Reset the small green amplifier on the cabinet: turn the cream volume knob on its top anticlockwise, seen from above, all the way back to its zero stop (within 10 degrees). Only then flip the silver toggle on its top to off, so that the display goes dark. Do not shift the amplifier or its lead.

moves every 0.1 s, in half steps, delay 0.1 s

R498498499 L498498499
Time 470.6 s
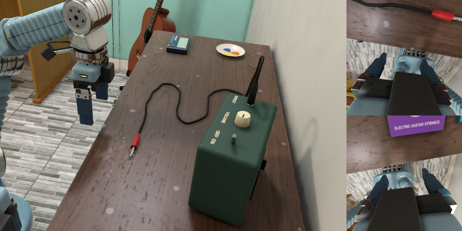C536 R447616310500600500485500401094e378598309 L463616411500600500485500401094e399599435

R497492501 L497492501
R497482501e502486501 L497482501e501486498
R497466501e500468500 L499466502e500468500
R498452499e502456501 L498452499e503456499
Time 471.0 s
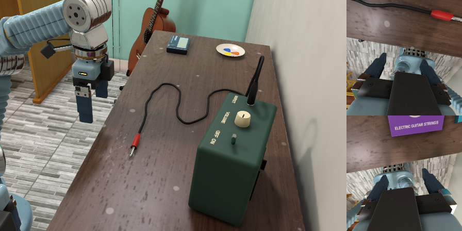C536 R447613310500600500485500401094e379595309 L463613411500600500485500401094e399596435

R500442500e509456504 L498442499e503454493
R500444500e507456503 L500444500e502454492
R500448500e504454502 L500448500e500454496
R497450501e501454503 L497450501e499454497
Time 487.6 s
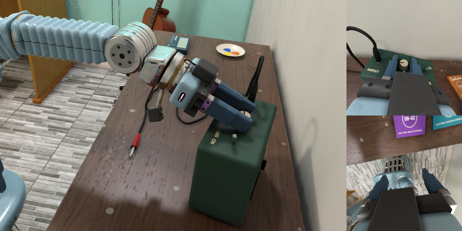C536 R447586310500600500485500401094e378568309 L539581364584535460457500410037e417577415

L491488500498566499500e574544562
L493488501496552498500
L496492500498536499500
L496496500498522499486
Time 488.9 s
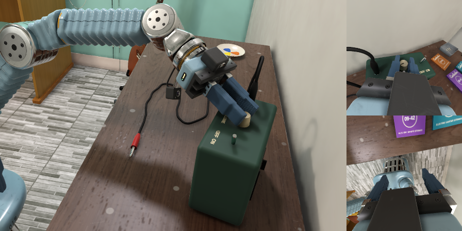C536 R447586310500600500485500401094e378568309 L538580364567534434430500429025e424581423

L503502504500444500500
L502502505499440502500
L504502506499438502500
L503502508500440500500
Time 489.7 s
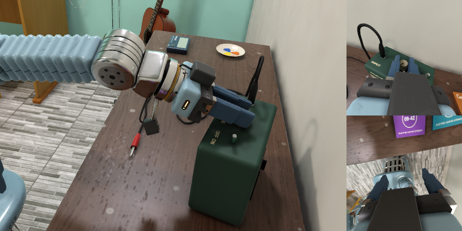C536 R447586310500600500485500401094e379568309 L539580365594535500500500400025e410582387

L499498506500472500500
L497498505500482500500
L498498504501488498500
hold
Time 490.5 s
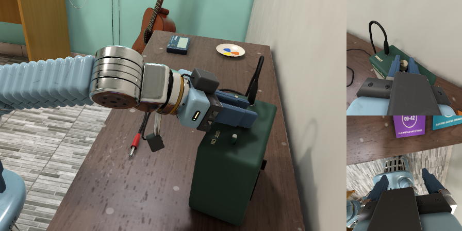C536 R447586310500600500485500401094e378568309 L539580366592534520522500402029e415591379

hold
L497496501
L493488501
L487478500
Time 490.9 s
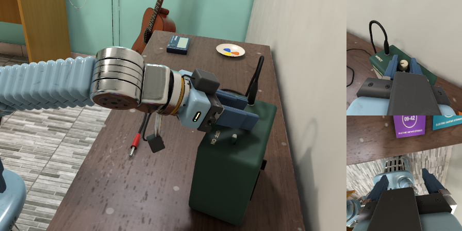C536 R447586310500600500485500401094e378568309 L539580366592534521522500403036e416591379

L480468495500502500500
L475466488500506500464
L470468470500514500500
L467474453500524500500
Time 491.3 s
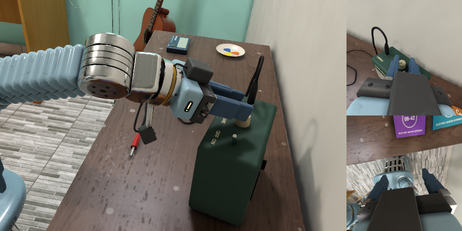C536 R447586310500600500485500401094e378568309 L534574362592534517518500402015e413589380

L468484433498534499500
L472494429498538499500e465476508
L483506434500534500500e480486506
L494516448500526500500
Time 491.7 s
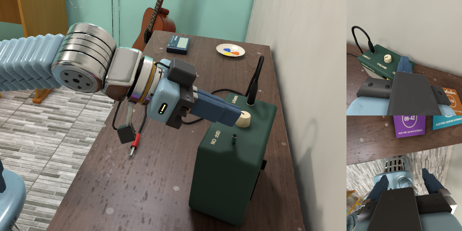C536 R447586310500600500485500401094e378568309 L529572350594534497497500400000e407584381

L504522469499516502500
L509522486499508502500
L508514497500504500500
hold
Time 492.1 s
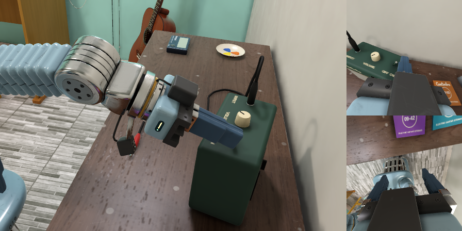C536 R447586310500600500485500401094e378568309 L530577344593535488487500401000e407584382

hold
L501498512
L507498519
L507498523
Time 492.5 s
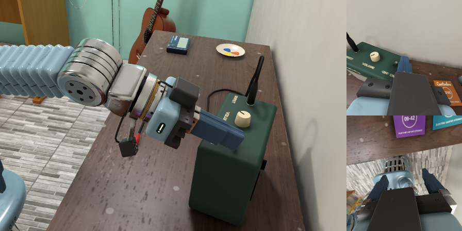C536 R447586310500600500485500401094e378568309 L531578345593534487486500401000e407583382

L506498520
L505498518
L504500515
L500498509
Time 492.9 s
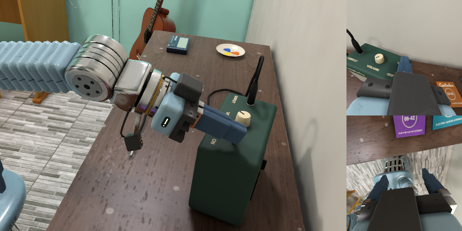C536 R447586310500600500485500401094e378568309 L533578348593534487486500401000e407582384

hold
hold
hold
L490486502
L479474501
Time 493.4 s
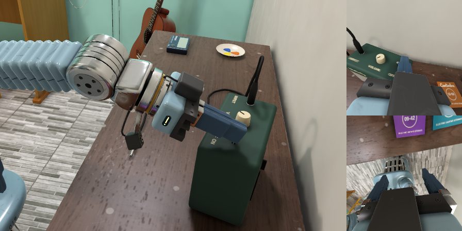C536 R447586310500600500485500401094e378568309 L533578349593534487486500401000e407582384

L462462504
L449460504500500500540
L438462510500500500540
L430468513500498500540
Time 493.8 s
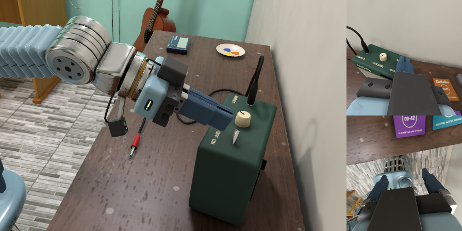C536 R447586310500600500485500401094e378568309 L523570349593534487486500401018e399578386

L422474515500498500540
L417482516500500500540
L424488515499500502540
L438492513499500502533
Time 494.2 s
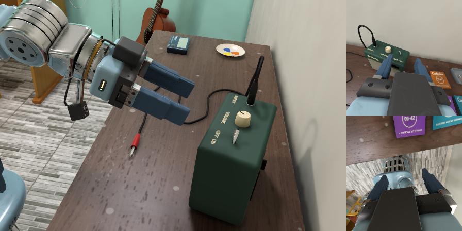C536 R447586310500600500485500401094e379568309 L509567352593534487486500401068e387573389

L465496508
hold
L496498503500498500500
L497498501
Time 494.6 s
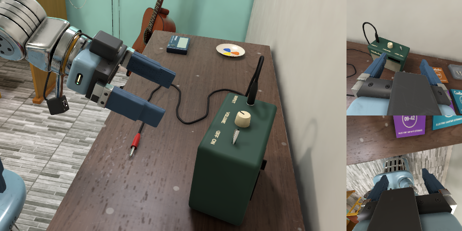C536 R447586310500600500485500401094e379568309 L503566353593534487486500401094e379571392

hold
hold
hold
hold
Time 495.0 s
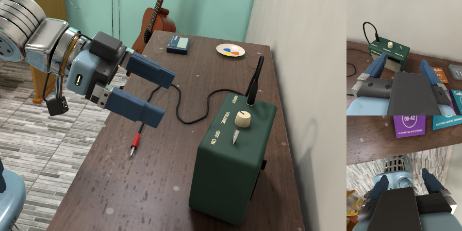C536 R447586310500600500485500401094e378568309 L503567353593534487487500401094e379571391

hold
hold
hold
hold
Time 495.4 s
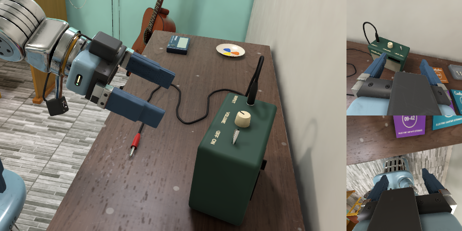C536 R447586310500600500485500401094e378568309 L503567353593534487487500401094e379571391

done
